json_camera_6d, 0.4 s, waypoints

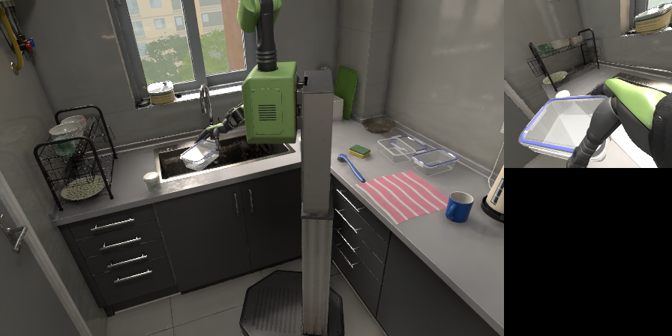R -225 -106 1608, -38 92 -12, -81 -27 53, 96, tips 16 -26 117, 21 112 120, 4 106 124, -12 108 121. Base. Camera 1710, -8 -86 -51
{"arm": {"position": [-0.225, -0.106, 1.608], "rotation": [-0.455, -0.295, -0.840, -0.805, -0.266, 0.530], "gripper": 0.096, "thumb": [0.016, -0.026, 0.117], "index": [0.021, 0.112, 0.120], "middle": [0.004, 0.106, 0.124], "ring": [-0.012, 0.108, 0.121]}, "base": [0.000, 0.000, 0.000]}

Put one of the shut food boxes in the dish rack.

{"arm": {"position": [-0.221, -0.108, 1.608], "rotation": [-0.450, -0.298, -0.842, -0.805, -0.271, 0.527], "gripper": 0.096, "thumb": [0.015, 0.003, 0.125], "index": [0.020, 0.085, 0.127], "middle": [0.004, 0.096, 0.125], "ring": [-0.011, 0.101, 0.123]}, "base": [0.048, 0.002, 0.082]}
